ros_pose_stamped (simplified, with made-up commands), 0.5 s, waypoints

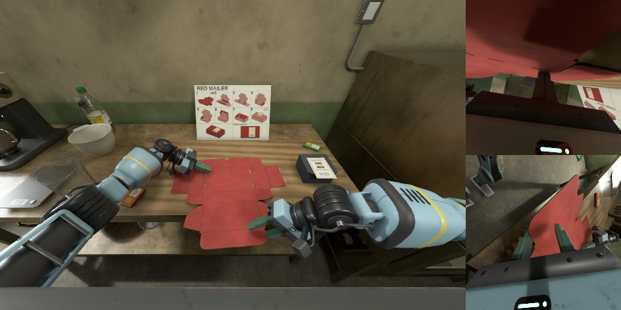R 307 -74 973, 6 68 -73, 23 70 67, 44. L 602 112 909, 1 -83 -55, 100 1 0, 0. Base. Head 0 42. Camera 122 -1 1428, 74 0 -67, 0 -100 0
right_pose: {position: {x: 0.3067, y: -0.0742, z: 0.9730}, orientation: {x: -0.120, y: -0.923, z: -0.366, w: 0.016}}
right_gripper: {position: 0.0442}
left_pose: {position: {x: 0.6022, y: 0.1123, z: 0.9095}, orientation: {x: 0.620, y: 0.626, z: -0.333, w: 0.336}}
left_gripper: {position: 0.0000}
base: {forward: 0.0000, left: 0.0000, turn_left: 0.000}
head: {pan: 0.000, tilt: 0.734}

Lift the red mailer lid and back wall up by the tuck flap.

right_pose: {position: {x: 0.3435, y: -0.0614, z: 1.0378}, orientation: {x: -0.285, y: -0.916, z: -0.281, w: 0.013}}
right_gripper: {position: 0.0439}
left_pose: {position: {x: 0.6008, y: 0.1138, z: 0.8959}, orientation: {x: 0.623, y: 0.633, z: -0.327, w: 0.324}}
left_gripper: {position: 0.0049}
base: {forward: 0.0001, left: 0.0000, turn_left: 0.000}
